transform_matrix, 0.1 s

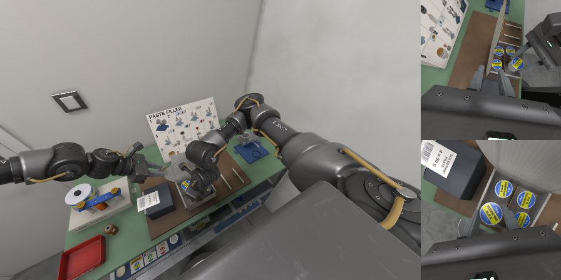R 407 -89 112, 31 24 -92, 62 -78 0, 47. L 510 -5 198, 1 -70 -72, -100 -2 1, 30. Base. Camera 122 -38 710, 62 -33 -71, -47 -88 0
right matrix: 0.722 0.620 0.307 0.407 0.572 -0.785 0.239 -0.089 0.389 0.003 -0.921 0.112; gripper: 0.047
left matrix: 0.020 -1.000 0.011 0.510 -0.719 -0.022 -0.695 -0.005 0.695 0.006 -0.719 0.198; gripper: 0.030
base: 0.000 0.000 0.000

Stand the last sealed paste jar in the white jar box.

right matrix: 0.723 0.619 0.307 0.408 0.571 -0.785 0.238 -0.091 0.389 0.003 -0.921 0.091; gripper: 0.037
left matrix: 0.020 -1.000 0.011 0.510 -0.719 -0.022 -0.695 -0.006 0.695 0.006 -0.719 0.198
